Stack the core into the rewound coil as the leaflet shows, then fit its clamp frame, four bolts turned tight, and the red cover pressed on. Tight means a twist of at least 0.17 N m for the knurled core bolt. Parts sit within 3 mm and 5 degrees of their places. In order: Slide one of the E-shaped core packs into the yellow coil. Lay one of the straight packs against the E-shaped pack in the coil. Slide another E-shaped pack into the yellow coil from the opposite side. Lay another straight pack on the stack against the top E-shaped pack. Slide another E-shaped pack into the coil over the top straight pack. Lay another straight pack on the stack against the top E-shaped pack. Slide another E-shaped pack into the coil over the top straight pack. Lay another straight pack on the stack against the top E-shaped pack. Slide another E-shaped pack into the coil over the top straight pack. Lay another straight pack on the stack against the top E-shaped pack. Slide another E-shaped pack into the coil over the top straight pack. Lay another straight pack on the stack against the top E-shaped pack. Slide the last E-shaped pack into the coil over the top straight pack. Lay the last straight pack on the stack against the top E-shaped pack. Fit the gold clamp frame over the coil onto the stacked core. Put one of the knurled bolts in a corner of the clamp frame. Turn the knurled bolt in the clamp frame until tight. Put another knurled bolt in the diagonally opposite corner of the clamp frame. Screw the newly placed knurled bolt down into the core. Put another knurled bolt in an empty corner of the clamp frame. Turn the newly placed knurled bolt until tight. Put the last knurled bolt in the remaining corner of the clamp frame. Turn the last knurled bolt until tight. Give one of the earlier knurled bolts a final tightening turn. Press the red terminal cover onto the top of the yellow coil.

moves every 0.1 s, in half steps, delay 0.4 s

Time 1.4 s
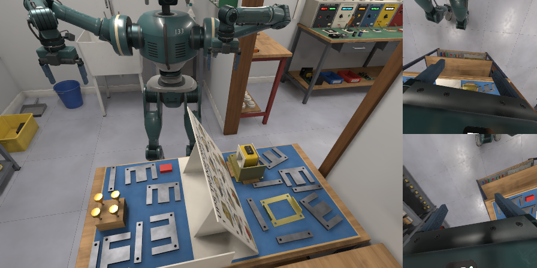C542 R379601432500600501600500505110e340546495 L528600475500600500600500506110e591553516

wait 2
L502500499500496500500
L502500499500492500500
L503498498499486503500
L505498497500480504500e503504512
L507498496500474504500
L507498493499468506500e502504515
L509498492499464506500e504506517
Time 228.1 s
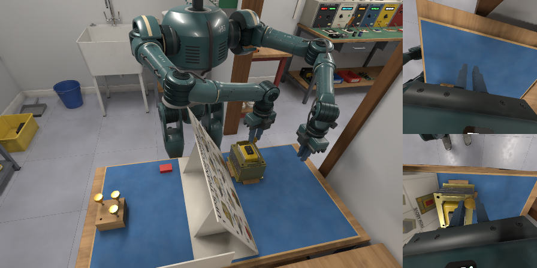C542 R559642405500600499597500525024e488575385 L605648388501600501521501402013e619571458

R501500502500620500500
R501500502500622500500
R501500502500624500500
R501500502500622500500
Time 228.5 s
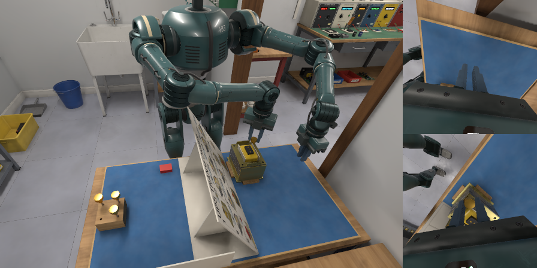C542 R559642405500600499581500441024e487576385 L605648388501600501521501402013e619571458

R501500502500622500500
R501500502500622500500
R500500500500624500500
R500500500500624500500
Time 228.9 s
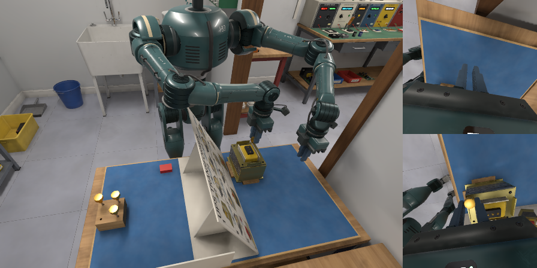C542 R559642405499600499494499400024e487577385 L605648388501600501521501402013e619571458

R500500500500624500500
R500500500500624500500
R500500500500622500500
R500500500500622500500
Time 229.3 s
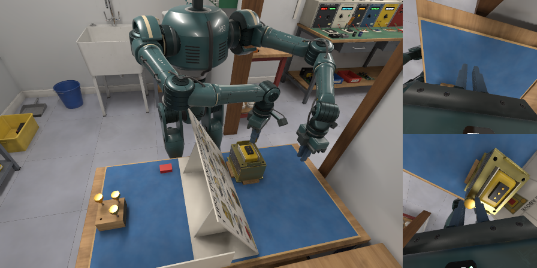C542 R559642405499600499426499433024e487579385 L605648388501600501521501402013e619571458

R500500500498622501500
R500500500498622501500
R500500500500616500500e498522504
R500500500500574500500
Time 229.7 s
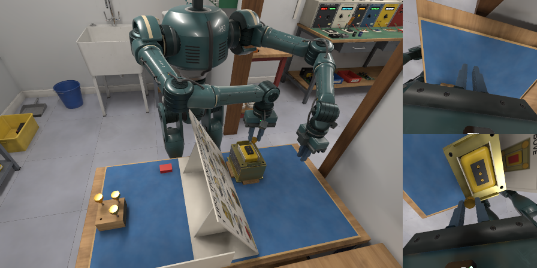C542 R559642405500600500401500516024e487581385 L605648388501600501521501402013e619571458

hold
hold
hold
R500500500500502500510
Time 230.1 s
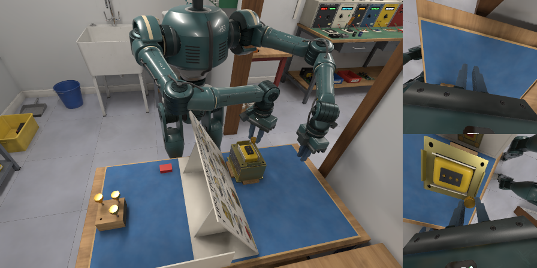C542 R559641405500600499445501583024e486584386 L605648388501600501521501402013e619571458

hold
hold
hold
hold
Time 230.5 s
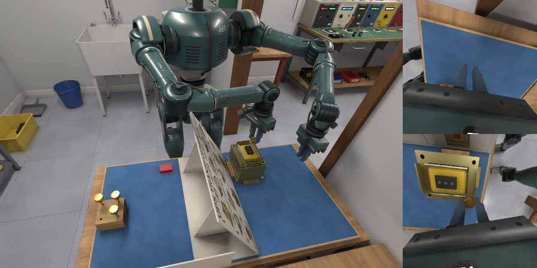C542 R559641405500600499449501586027e486584386 L605648388501600501521501402013e619571458

hold
R499480498
R493460497500498500503
R479454490500492500500
R461454480500486500500
R438446466500478500500
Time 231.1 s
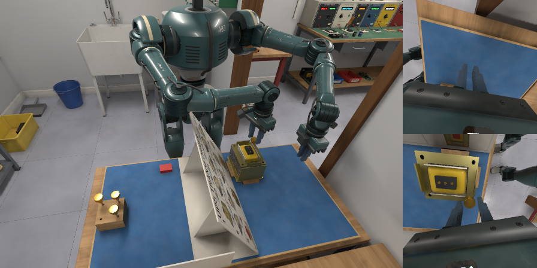C542 R559640405500600499450501586034e486584386 L605648388501600501521501402013e619571458

R421438458500470500500
R411434453500466500500
R408432452501466502500
R409434454501466502500
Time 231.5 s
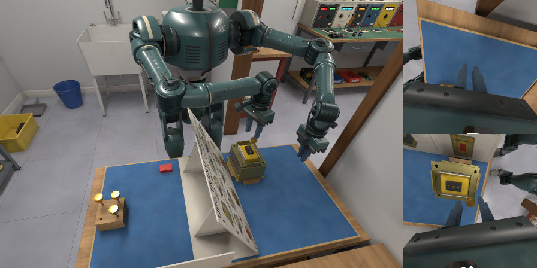C542 R551629401500600499441501581037e478578381 L605648388500600501521501402013e619571458

R408432452500466500500e407460488 Le500498500
R408432452500468500500e404444495 Le500496500
R408432452501468502500e407448503
R408438452501466502500e408450511
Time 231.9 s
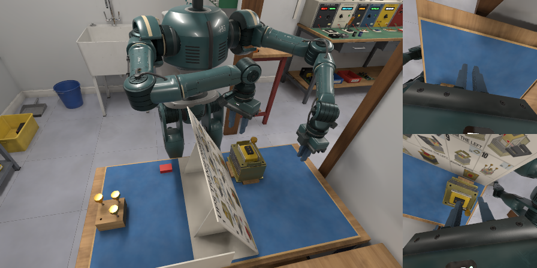C542 R532615391500600499423501564037e459571375 L605648388500600501521501402013e619571458

R407448450500464500500e405462518
R404470450500464500500e410486522
R403496448498466501500
R403526448499466503500
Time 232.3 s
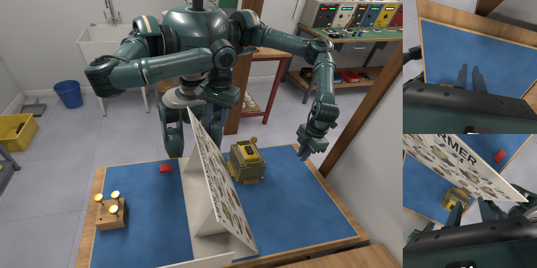C542 R512601380500600500410500543037e438560375 L605648388500600501521501402013e619571458

R406550449501466502500
R411564453500466500500
R412572454498466501500
R412572454498468501500
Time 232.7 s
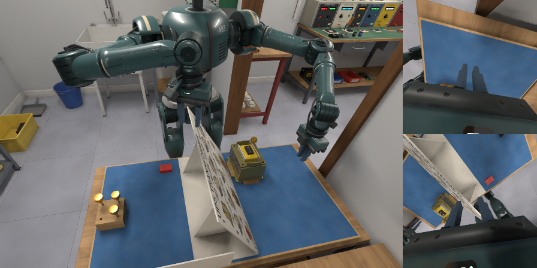C542 R491599369500600499402500518037e418561381 L605648388500600501521501402013e619571458

R413572453498468501500
R413572453500468500500
R413572453500468500500
R411574453498468501500
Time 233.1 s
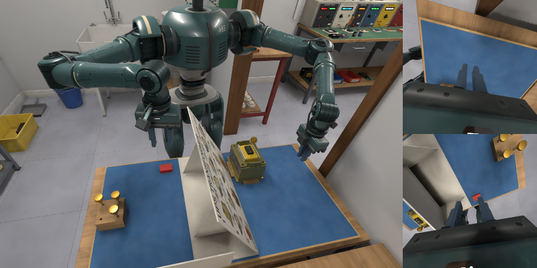C542 R471614359500600500400500493037e403568389 L605648388500600501521501402013e619571458

R415570457498468501500
R426560462498472501500
R443546470500478500500
R464530480500486500500
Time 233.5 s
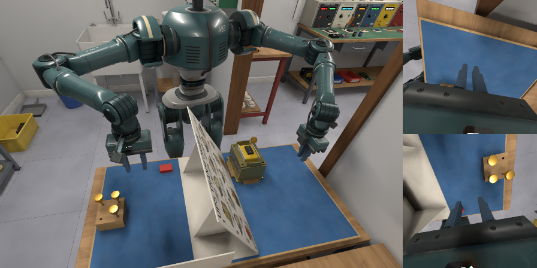C542 R453630349500600500405500470037e394571397 L605648388501600501521501402013e619571458

R482516490
R493506497498498501500
hold
R500500500
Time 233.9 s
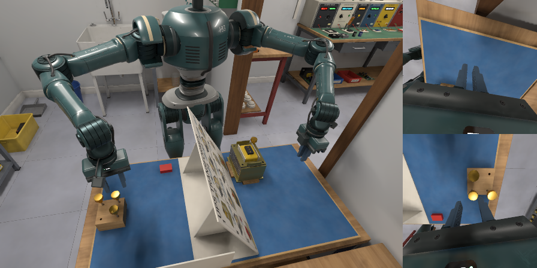C542 R440640342500600500411500455037e392573399 L605648388501600501521501402013e619571458

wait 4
R503510501
R504522500
R503528501
R502528499
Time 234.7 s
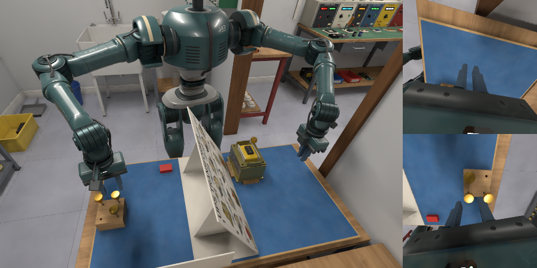C542 R439641342499600500411499454037e392573400 L605648388501600501521501402013e619571458

R500522500
R500516500
hold
hold
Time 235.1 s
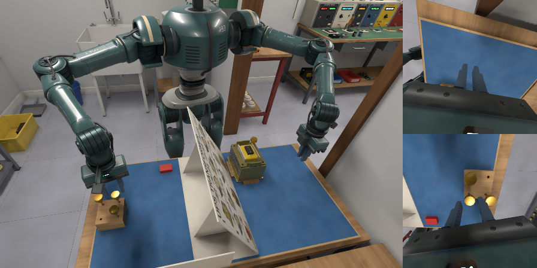C542 R440646342499600500411499454037e393574399 L605648388501600501521501402013e619571458

R500500500499500498475
hold
R500500500500500500500
hold
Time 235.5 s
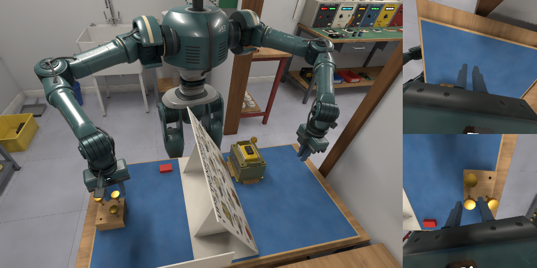C542 R440648342499600500411499454037e393575399 L605648388501600501521501402013e619571458

hold
hold
R500474500
R500448500
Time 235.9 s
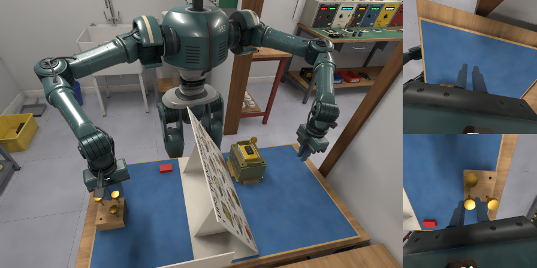C542 R440648342500600499411500454024e393575399 L605648388501600501521501402013e619571458

R504432502500496500500
R510428505500488500500
R531430511500466500500
R552432519500442500500e512484485
R572426528501422502500e521484477
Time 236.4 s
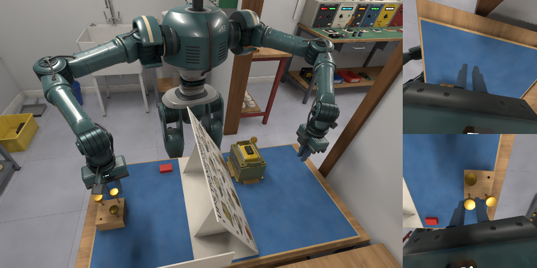C542 R440641342500600499411499454024e392573400 L605648388501600501521501402013e619571458

R581418531501410502500e530484469
R585414533502406499500e537480462
R585416533502406499500
R584416532500406500500
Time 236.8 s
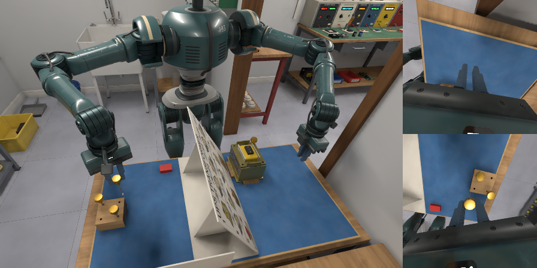C542 R450624346500600499436499423024e394570397 L605648388501600501521501402013e619570458

R587414532500406500500
R584416532500406500500
R584416532500406500500e563442469
R584416532500406500500e565416480
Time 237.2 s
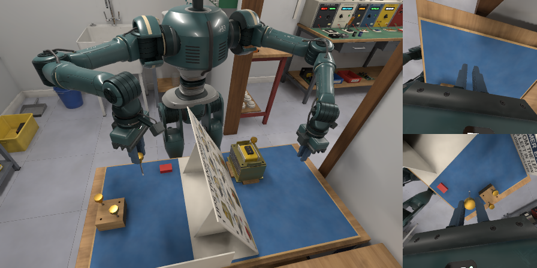C542 R466608352500600499493499400024e403565389 L605648388501600501521501402013e619570458

R587414532500406500500e571408488
R585414533500406500500e573414496
R585414533500404500500e574414505
R583424533501408497500e573424510
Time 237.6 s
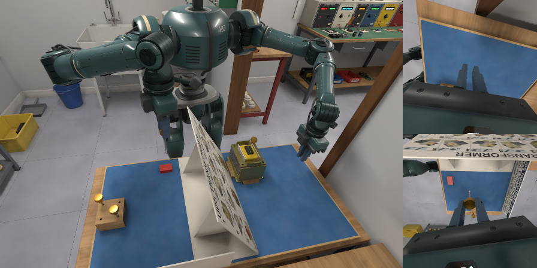C542 R484589359500600499559500419024e418553382 L605648388501600501521501402013e619570458

R579438530501412497500e572438513
R571466526500420500500e566466507
R564496523500428500500e557494497
R559530522499432498500e547514489
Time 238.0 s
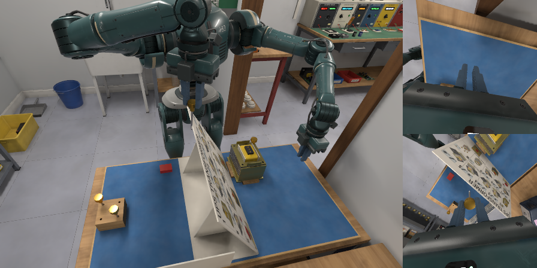C542 R503571366499600499597501477024e434535382 L605648388501600501521501402013e619570458

R555560519499438498500
R550588518500444500500
R548606517500448500500
R548614517500448500500
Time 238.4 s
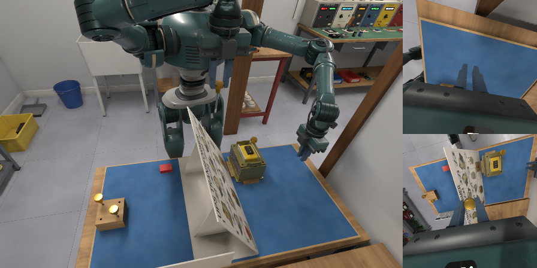C542 R518566371500600500594500534024e447532382 L605648388501600501521501402013e619570458

R547612518500448500500e539550487
R547614518499448498500e542562488
R546612516499450498500
R537596514500458500500
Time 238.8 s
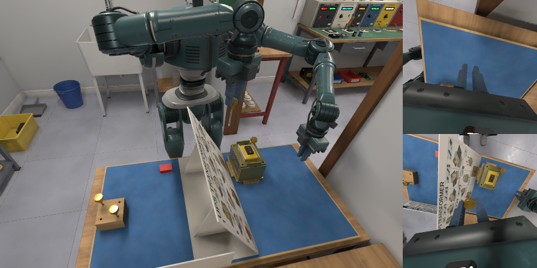C542 R530589376499600500568501573024e455543378 L605648388501600501521501402013e619570458

R531572511500466500500
R520546509499478498500
R509524504499488498500
R503510501
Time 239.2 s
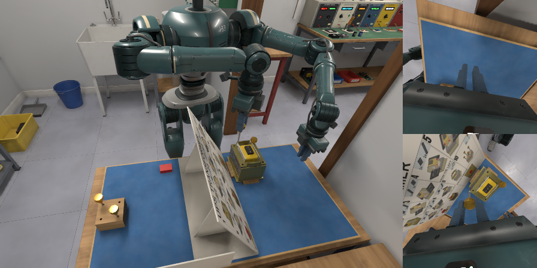C542 R539610379500600500540500592024e464555376 L605648388501600501521501402013e619570458

hold
hold
hold
hold
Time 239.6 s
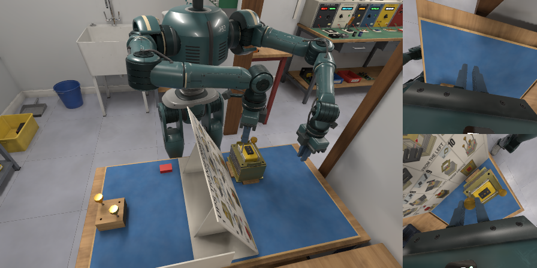C542 R542619381500600499526500596024e467559376 L605648388501600501521501402013e619570458

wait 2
R508514486
R513526473503500501500
R512530478
R508526490
R503520498499500498500
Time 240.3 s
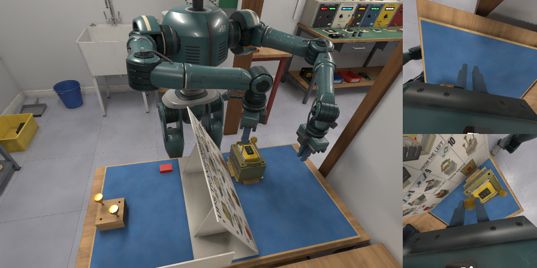C542 R542619380500600499527501596024e467560376 L605648388501600501521501402013e619570458

R500516500
R499516498
R499516498
R500510500
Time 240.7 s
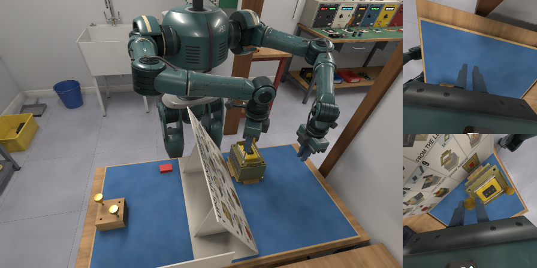C542 R545625376500600501527499596024e469563377 L605648388501600501521501402013e619570458

hold
hold
R500512500
R500526500
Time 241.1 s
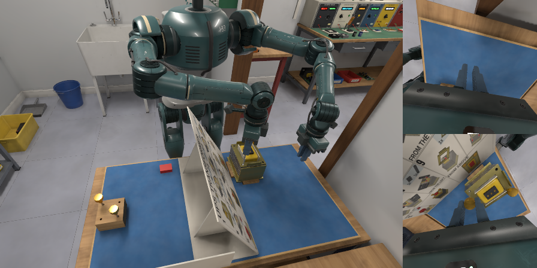C542 R545629376500600501526499596024e469565377 L605648388501600501521501402013e619570458

R500534500
R500534500
R500534500
R500532500
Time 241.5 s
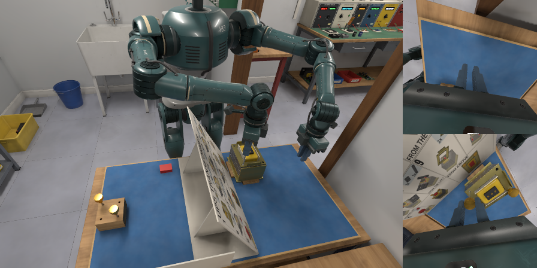C542 R544632376500600501527499596024e469566377 L605648388501600501521501402013e619570458

R500526500
R500522500500500500510
R500512500500500500507
hold
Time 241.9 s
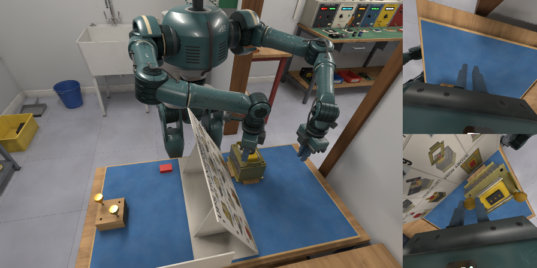C542 R544638376500600501526499596024e470570377 L605648388501600501521501402013e619570458

hold
hold
R500500500498496501500
R500500500497492502481
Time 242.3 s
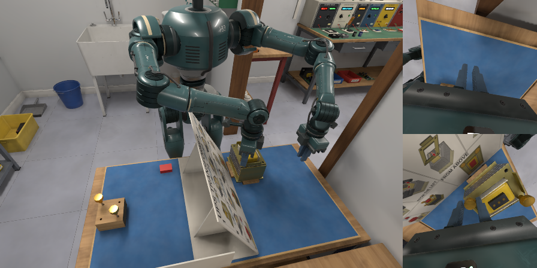C542 R544642376500600501526499596031e470572377 L605648388501600501521501402013e619570458

hold
R500500500500508500500
R500500500500552500500
R500500500498594501500
R500498500500614500500
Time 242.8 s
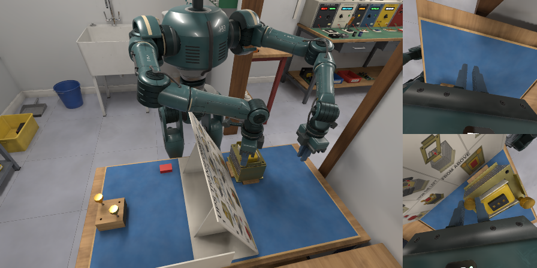C542 R544642377499600499523501597024e471571377 L605648388501600501521501402013e619570458

R500498500500620500500e500496500
R500498500498620501500
R500498500498620501500
R500498500500620500500
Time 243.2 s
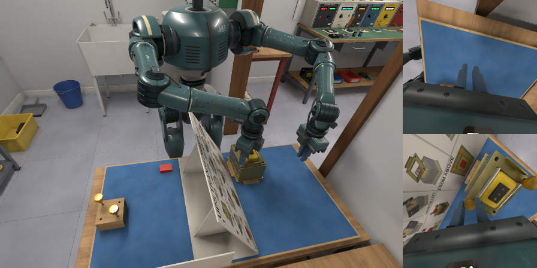C542 R545642377500600500572500569024e471572377 L605648388501600501521501402013e619570458

R500498500500618500500
R499498498500620500500
R499498498500620500500e504494500
R499498498500622500500
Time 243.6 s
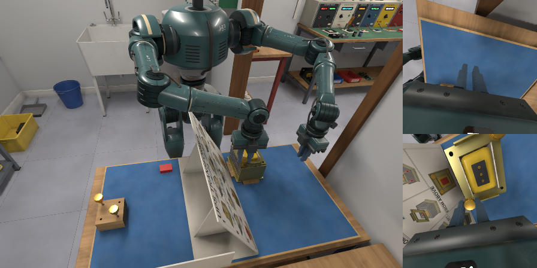C542 R545642377500600499599500487024e471572377 L605648388501600501521501402013e618570458

R500498500500620500500
R500498500500618500500
R500498500500618500500
R500498500500620500500
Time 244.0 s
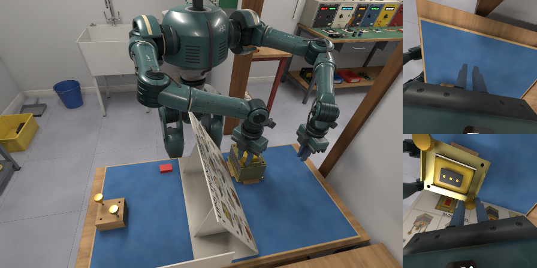C542 R545642377500600499552499414024e471571377 L605648388501600501521501402013e619571458

R500498500500620500500
R500498500500620500500
R500498500500622500500
R500498500500620500500
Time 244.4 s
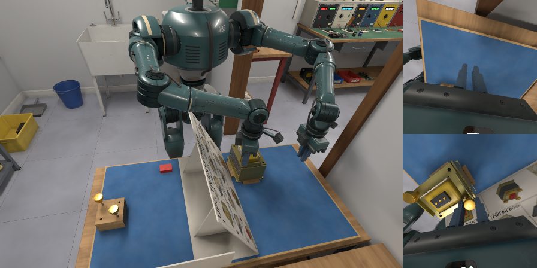C542 R545642376500600499456499410024e471571377 L605648388501600501521501402013e619570458

R500498500500620500500
R500498500500620500500e500496500
R500498500500620500500
R500498500500620500500
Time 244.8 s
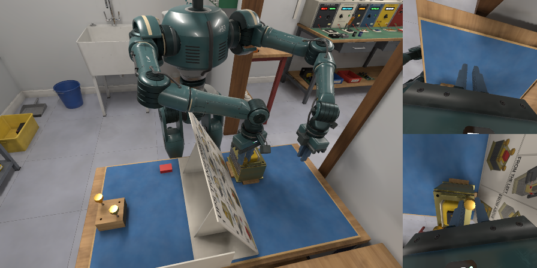C542 R545642376500600499403499478024e471572377 L605648388501600501521501402013e619570458

R500498500500620500500
R500498500500622500500
R500498500500614500500
R500498500500570500500
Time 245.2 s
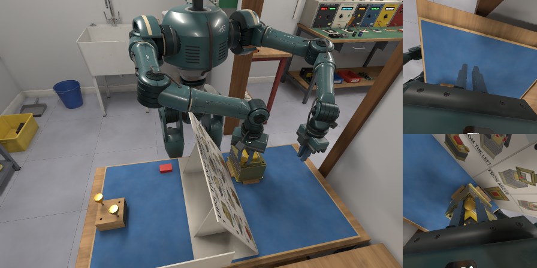C542 R545642376500600499415500552024e471572377 L605648388501600501521501402013e619570458

R500498500500526500500
hold
hold
hold
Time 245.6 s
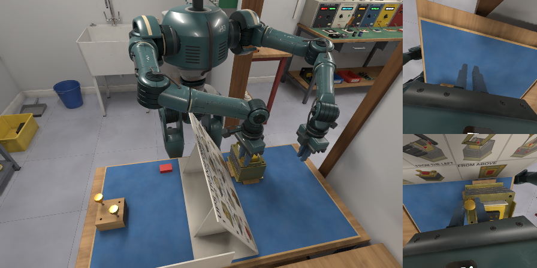C542 R545642376500600499473500596024e471572377 L605648388501600501521501402013e619570458

hold
R500496500
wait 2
R500494500500498500510
R500494500500488500507
R500496500500448500500
R498502501500404500500e504492500
R500502500500384500500
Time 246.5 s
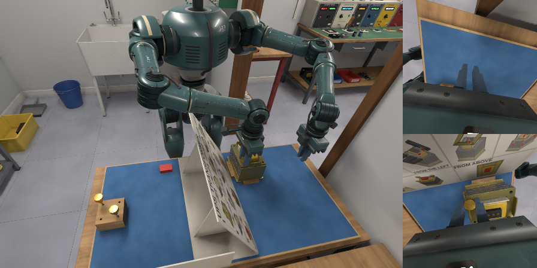C542 R545642376500600499475501597024e471572377 L605648388501600501521501402013e619570458

R501500502500380500500
R501500502500382500500
R500500500500380500500
R500500500500380500500
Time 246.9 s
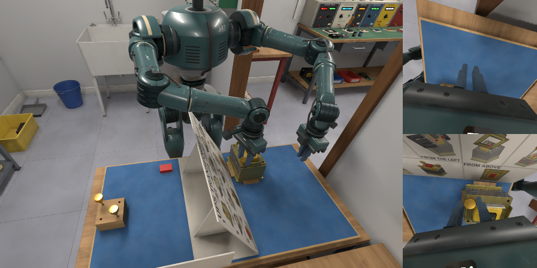C542 R544642376500600499432500574031e471571377 L605648388501600501521501402013e619571458

R500500500500382500500
R500500500500380500500
R499500498500380500500
R499500498500380500500
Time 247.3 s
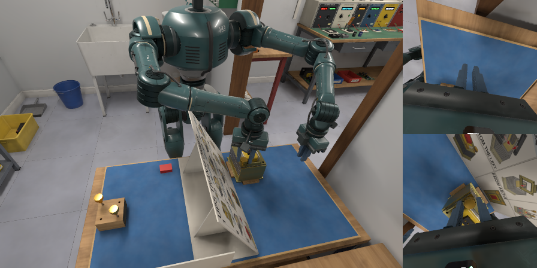C542 R545641377500600499401500483031e471571377 L605648388501600501521501402013e619571458

R500500500500380500500
R500500500500378500500
R500500500500378500500
R500500500500380500500e500492500
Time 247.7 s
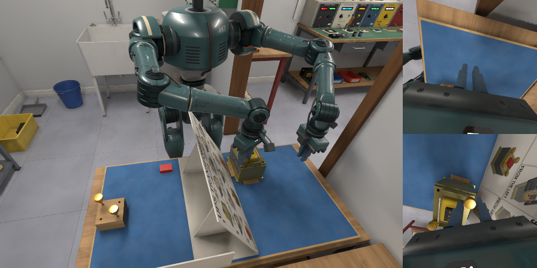C542 R545641376500600499441499419031e471571377 L605648388501600501521501402013e619571458

R500500500500382500500
R501498502500382500500
R500500500500380500500
R500500500500380500500
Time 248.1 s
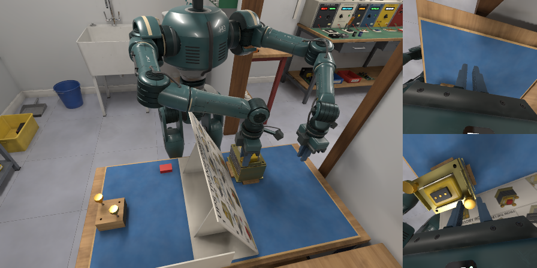C542 R545641376500600499527499404031e471571377 L605648388501600501521501402013e619571458

R500500500500380500500
R500500500501380502500
R500500500501382502500
R500500500500380500500
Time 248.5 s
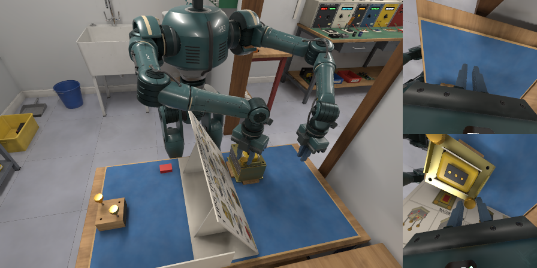C542 R545641376500600499592500460031e471571377 L605648388501600501521501402013e619571458

R500500500500380500500
R500500500500380500500
R500500500500390500481
R500500500500430500500
